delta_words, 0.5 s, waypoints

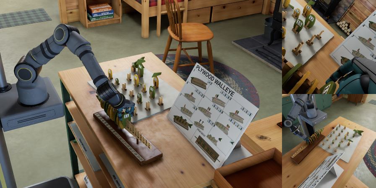R -64 947 1316, -7 99 10, 83 0 56, 26, tips 13 13 105, 12 65 105, 5 38 53. Base. Camera 1059, 0 53 85, 100 0 0

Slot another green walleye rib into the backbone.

R right 1 down 15 close 15t502521496i502480496m500500500
